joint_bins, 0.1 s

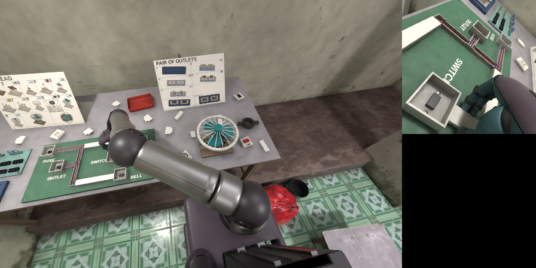R joints -57 75 -35 55 -96 -53 88, 504 521 854, 0 -1 -100, -1 100 -1, 20, tips 14 27 124, 23 62 125, 6 62 125, -10 43 56, -22 41 51. Torso joints 735. Base. Camera 11 143 1607, 54 -11 -83, -20 -98 0

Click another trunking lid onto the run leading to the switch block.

128 128 128 129 128 128 127 13 124 110 145 129 137 134 129 138 136 128 128 128 128 128 128 128 128 128 128
